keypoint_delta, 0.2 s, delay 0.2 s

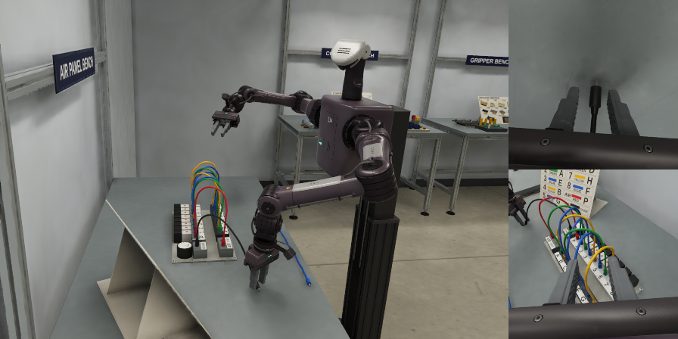R -132 396 1766, -29 47 -83, -95 0 32, 33. L 47 712 1140, -10 99 8, -64 0 -77, 33. Base. Camera 742, 2 30 95, 100 -5 0

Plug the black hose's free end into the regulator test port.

R500500500 L500500500521500526479500475 B500500500
